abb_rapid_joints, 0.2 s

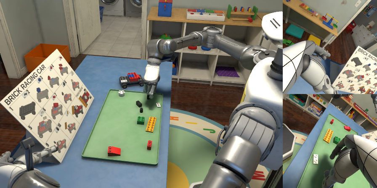R joints 73 55 -62 116 109 -64 -34, 532 -64 812, -1 -1 -100, -27 96 -1, 20, tips 15 25 123, 17 76 124, 7 47 80, -11 43 71. L joints 9 61 45 85 -94 84 -127, 537 579 995, 47 -79 -40, -77 -59 26, 104, tips 9 10 133, 25 -112 135, 6 -113 135, -11 -113 131. Torso joints 521. Camera 88 778 1459, 43 -71 -56, -85 -53 2
T_ROB_R: MoveAbsJ [72.9,54.7,-62.0,116.2,109.3,-63.7,-34.0], vmax, fine, tool0;
T_ROB_R: g_MoveTo 20.1;
T_ROB_R: Set_thumb [15.5,25.2,122.7];
T_ROB_R: Set_index [17.3,75.8,123.8];
T_ROB_R: Set_middle [6.6,47.1,80.0];
T_ROB_R: Set_ring [-10.8,43.2,71.1];
T_ROB_L: MoveAbsJ [9.2,61.0,44.6,85.3,-94.1,83.9,-126.6], vmax, fine, tool0;
T_ROB_L: g_MoveTo 103.7;
T_ROB_L: Set_thumb [8.8,9.9,133.1];
T_ROB_L: Set_index [24.9,-112.5,134.8];
T_ROB_L: Set_middle [6.5,-112.6,135.3];
T_ROB_L: Set_ring [-11.4,-113.2,131.3];
Set_torso [521.2];

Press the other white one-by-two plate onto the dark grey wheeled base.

T_ROB_R: MoveAbsJ [74.2,51.5,-61.5,113.9,116.7,-71.0,-47.9], vmax, fine, tool0;
T_ROB_R: g_MoveTo 19.8;
T_ROB_R: Set_thumb [15.4,24.9,122.8];
T_ROB_R: Set_index [16.7,76.2,123.7];
T_ROB_R: Set_middle [6.5,46.9,79.9];
T_ROB_R: Set_ring [-10.8,43.6,70.8];
T_ROB_L: MoveAbsJ [9.3,61.0,44.6,85.3,-94.1,84.0,-126.5], vmax, fine, tool0;
